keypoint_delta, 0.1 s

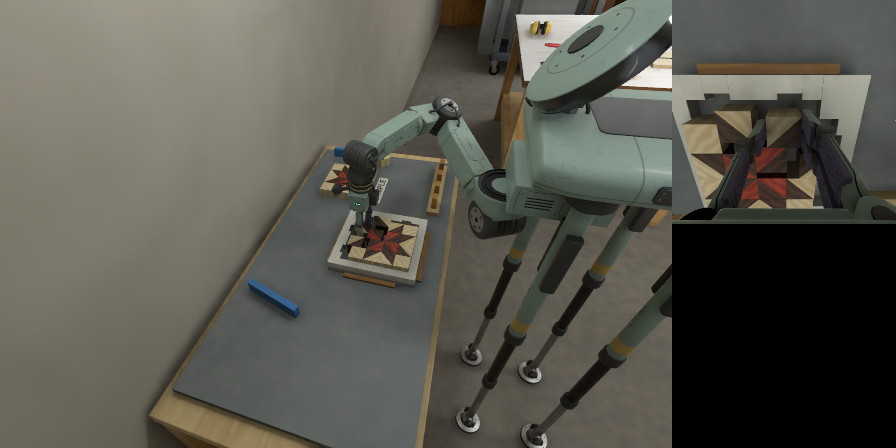R 31 729 776, 0 100 0, 32 0 95, 41. Base. Camera 1647, -4 68 73, 100 7 0

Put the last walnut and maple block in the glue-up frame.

R508501497503500507498500492
